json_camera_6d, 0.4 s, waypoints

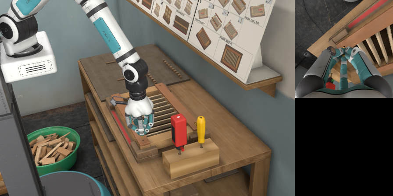R -20 123 1338, 8 86 50, 94 -24 26, 0, tips 0 -8 146, 7 -2 145, 3 5 145, -4 6 146, -8 -2 145. Base. Camera 882, -8 -86 -50
{"arm": {"position": [-0.020, 0.123, 1.338], "rotation": [-0.342, -0.449, 0.826, 0.936, -0.239, 0.258], "gripper": 0.000, "thumb": [0.000, -0.008, 0.146], "index": [0.007, -0.002, 0.145], "middle": [0.003, 0.005, 0.145], "ring": [-0.004, 0.006, 0.146], "little": [-0.008, -0.002, 0.145]}, "base": [0.000, 0.000, 0.000]}

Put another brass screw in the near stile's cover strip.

{"arm": {"position": [-0.021, 0.122, 1.339], "rotation": [-0.342, -0.448, 0.826, 0.936, -0.239, 0.258], "gripper": 0.000, "thumb": [0.000, 0.003, 0.139], "index": [-0.007, 0.002, 0.136], "middle": [-0.004, -0.005, 0.137], "ring": [0.003, -0.007, 0.137], "little": [0.004, 0.003, 0.137]}, "base": [0.000, 0.000, 0.000]}
